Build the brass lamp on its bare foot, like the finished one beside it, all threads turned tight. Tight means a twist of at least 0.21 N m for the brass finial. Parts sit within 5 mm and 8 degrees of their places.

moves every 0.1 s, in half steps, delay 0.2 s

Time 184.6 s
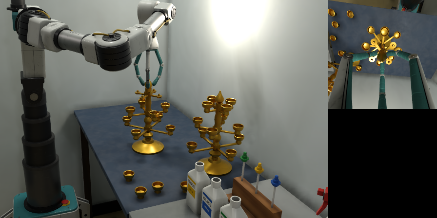C521 R487611605500600500501500600035t500475699i520511699m479512699e463561522

R497498502499362498500
R496498501499352498500
R496498501500348500500
R496498501500346500500
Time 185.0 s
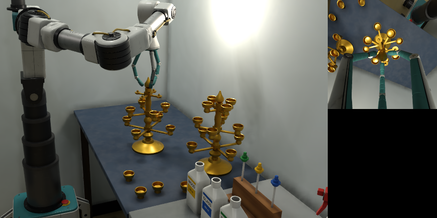C521 R487611605500600500455500589039t500474699i522513700m478513699e463560522

R497498502500346500500
R497498502499346498500e496496493
R497496502499346498500
R498496501499346498500
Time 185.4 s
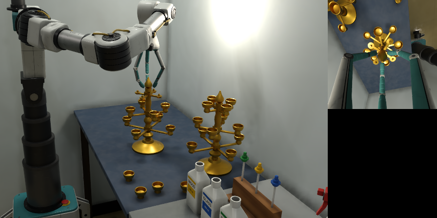C521 R487611605500600500404500528039t500474700i522513700m478513699e463560522

R498496501500346500500
R498498501500346500500
R497498502500346500500
R497498502499344498500
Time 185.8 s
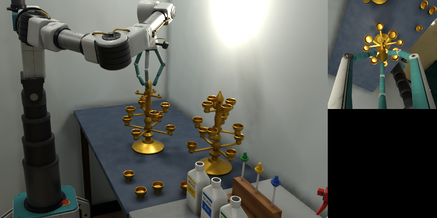C521 R487611605500600500415500447039t500474700i522513700m478513699e463560522

R497498502499344498500e496496493
R497498502499346498500
R496498501500346500500
R496496501500346500500
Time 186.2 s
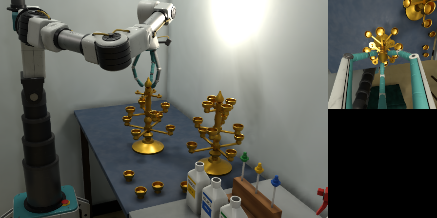C521 R487611605500600500483500402039t500474700i522513700m478513699e463560522

R497496499500346500500
R498496501500346500500
R498498501499346498500
R497498502499346498500e496496493
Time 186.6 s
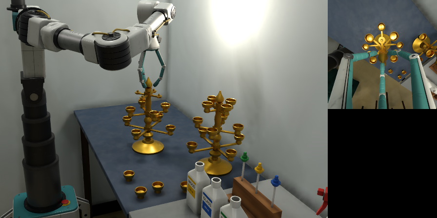C521 R487611605500600500561500421039t500474700i522513700m478513699e463560522

R497498502499346498500
R497498502498346501500
R497498502498346501500
R498498501500362500500
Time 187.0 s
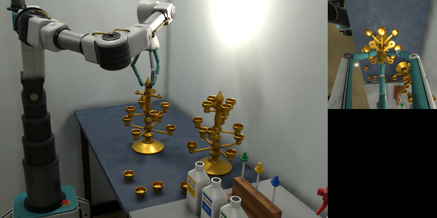C521 R487611605500600500600500492039t500474700i522513700m478513699e463560522

R498498501500392500500
R496498501500430500500
R497500502499462498500
hold
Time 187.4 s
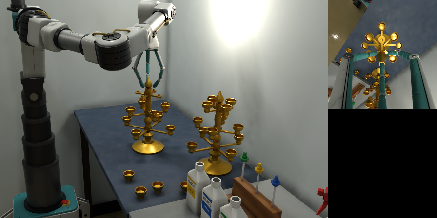C521 R487611605500600500578500563039t500474700i522513700m478513699e463560522

R497498502
hold
R497498499500500500500
R498498501
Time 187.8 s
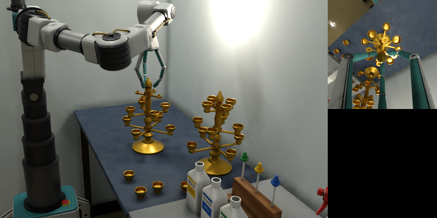C521 R487612605500600500566500575039t500474700i522513700m478513699e463560522

Rt500505500i495497500m504498501
hold
Rt500505500i496498500m504498500
Rt500503499i496498499m503498499
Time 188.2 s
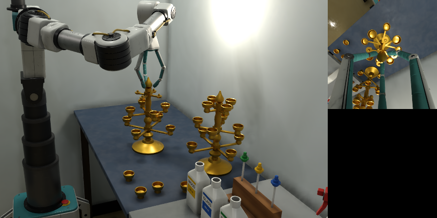C521 R487612605500600500566500575033t500477700i520511700m480512700e463560522

R497496502500524500500t500507498i492495497m508495497
R497496502500570500500t500510496i487493495m512493495
R497496502500612500500t500510496
R497496502500638500500t500510497e497496495
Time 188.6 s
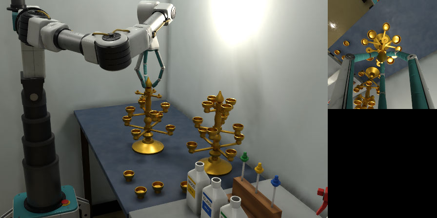C521 R487612605500600500571500571028t500479699i517509699m482511699e463560522

R497496502500648500500m511492496
R497496502500652500500
R497496502502654499500
R497496502502654499500
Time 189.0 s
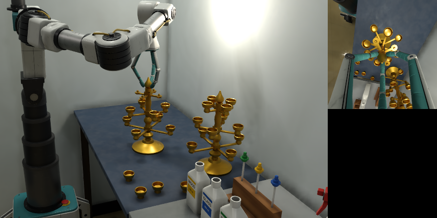C521 R487612604500600500600500507027t500480699i516510699m483511699e463560522

R497496502500654500500
R497496502500654500500e496496493
R497496502500654500500
R495496503500654500500
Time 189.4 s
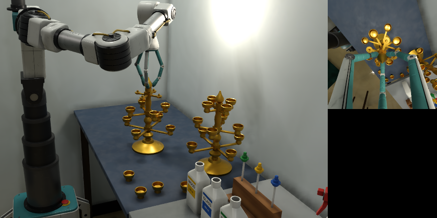C521 R487612604500600500572500431027t500480699i516510699m483511699e463561522

R495496503502654499500
R497496502500656500500t500508498i488492495m511491496
R497494502500656500500
R497494502500654500500
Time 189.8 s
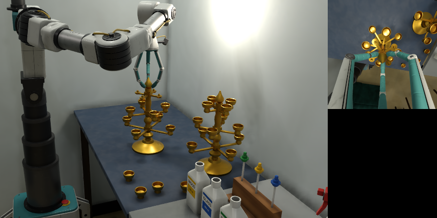C521 R487612604500600500497500400027t500481699i517510699m483512699e463560522

R498496504500654500500e497496495
R496496505502654499500i487493495m509490496
R498494504502656499500
R498494504500654500500
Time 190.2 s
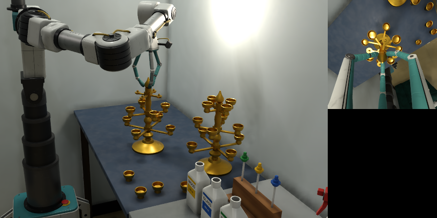C521 R487612604500600500424500435027t500480699i517510699m484511699e463561522

R498494504500654500500
R498494504500654500500
R498494504500656500500
R498494504500656500500e497496495
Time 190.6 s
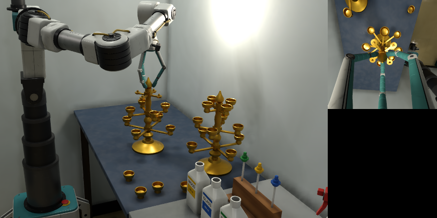C521 R487612604500600500401500513027t500480699i518509699m483511699e463560522

R498494504500654500500
R498494504500654500500
R497494502500638500500
R497494502500608500500
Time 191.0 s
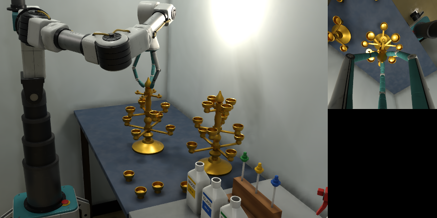C521 R487612604500600500443500582027t500479699i517509699m483510699e463560522

R497494502500570500500t500505498i493497498m504496498
R497494502500538500500t500501500i501500500m501500500
Rt500499500m499501500
Rt500499500i501501500m499501500
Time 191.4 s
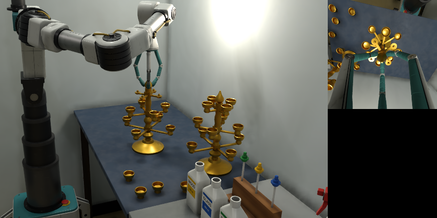C521 R487612605500600500496500600028t500478699i517509699m483510699e463560522

Rt500498500i502501500m498501500
Rt500498500i502502500m498501500
hold
Ri502501500m498501500
R498498501499474498500i502501500
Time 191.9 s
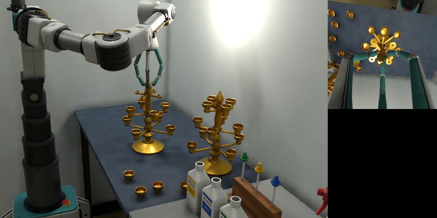C521 R487612605500600500501500600035t500475699i520511699m480512699e463560523

R498498501499430498500t500499500i501501500m498500500
R498498501499388498500
R497498502500364500500e495496492
R497498502500352500500
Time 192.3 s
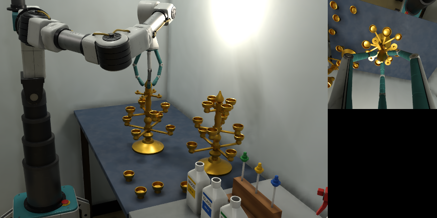C521 R487612605500600500481500598038t500474699i522512699m478513699e463560523

R497498502500348500500i501501500
R497498499500346500500
R497498499500346500500
R497496499500346500500
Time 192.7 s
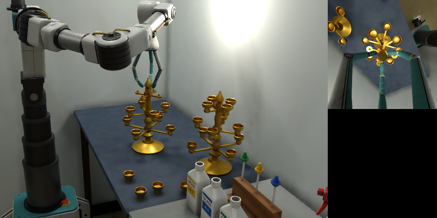C521 R487612605500600500417500556039t500474699i522513699m478513699e463560522

R497496502499346498500
R497498502499346498500e496496493
R497498502499346498500
R497498502500346500500
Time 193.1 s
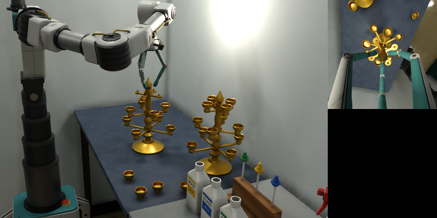C521 R487612604500600500403500476039t500474699i523513699m478513699e463560522

R497498502500346500500
R498498501500346500500
R498496501500346500500
R498496501500346500500
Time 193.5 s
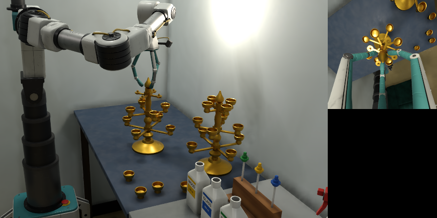C521 R487612605500600500453500412039t500474699i523513699m478513699e463560522

R497498502500344500500
R497498502500344500500e496496493
R497498502499346498500
R496496501499346498500
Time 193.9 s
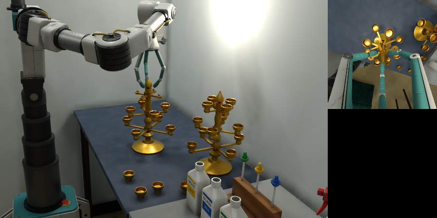C521 R487612605500600500534500406039t500474699i523513699m478513699e463561522

R496498501500346500500
R498498501500346500500
R498498501500346500500
R498498501500346500500
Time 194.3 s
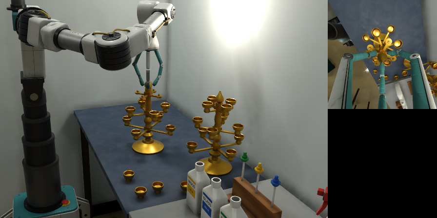C521 R487612605500600500593500462039t500474699i523513699m478513699e463560522

R497496502500346500500e496496493
R497498502499362498500
R497498502499394498500
R496500501499430498500
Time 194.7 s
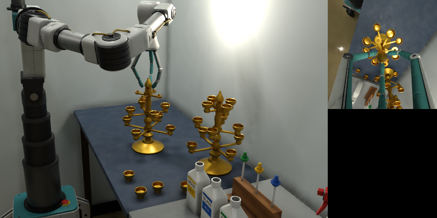C521 R487612605500600500590500543039t500474699i523513699m478513699e463560522

R498498501500462500500
R498498501
hold
hold
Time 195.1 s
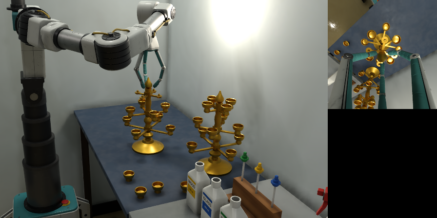C521 R487612605500600500567500574039t500474699i523513699m478513699e463560522

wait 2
Rt500505500i496498500m504498500
hold
Rt500505500m504498500
Rt500499500i497498500m504498500
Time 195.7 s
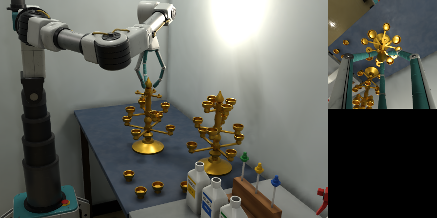C521 R487612605500600500566500575034t500477699i521512699m480511699e463560522

R497498502t500499500i497498501
Rt500506498i495497498m506497498
Rt500516495i485491494m516491494
Rt500520494i480488491m522487491
R497498502500524500500t500521493i476486490m526485489
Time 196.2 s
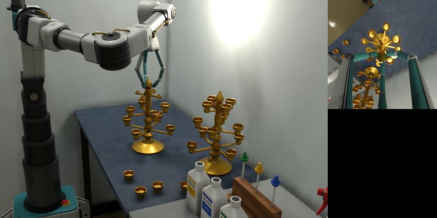C521 R487612605500600500566500575028t500478699i517510699m482510699e463560522

R497496502500566500500t500524491i472484487m531482486
R497496502500606500500t500524492i472485488m530482486
R497496502500632500500t500523492
R497496502500642500500
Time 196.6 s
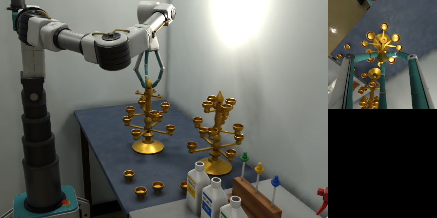C521 R487612604500600500579500561026t500480698i516509698m484511699e463560522

R497496502500646500500e497496495
R497496502500648500500
R497496502500648500500
R497496502500648500500
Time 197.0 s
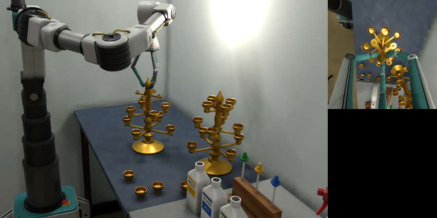C521 R487612604500600500600500490026t500481698i516509698m484511699e463560522

R497496502500648500500
R497496502502648499500
R497496502502648499500i471486488m529480486
R497496502502648499500t500523492i469485487m531479485e493496490
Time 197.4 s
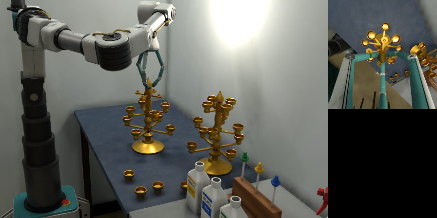C521 R487612604500600500562500422026t500481698i516509698m484511699e463560522

R497496502500648500500t500527490i465482483m535477482
R495496503500648500500t500530489i461480481m539475479
R495496503500648500500t500531487i460479479m540474477
R495498503500634500500t500527490i463482483m536476481
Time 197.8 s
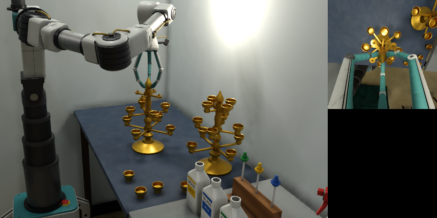C521 R487612604500600500487500401025t500481698i516510698m484511699e463560522

R495500503502606499500t500530488i460480480m539474478
R495504503502580499500i459480479m540473478
R495506503500562500500
R496508505500568500500
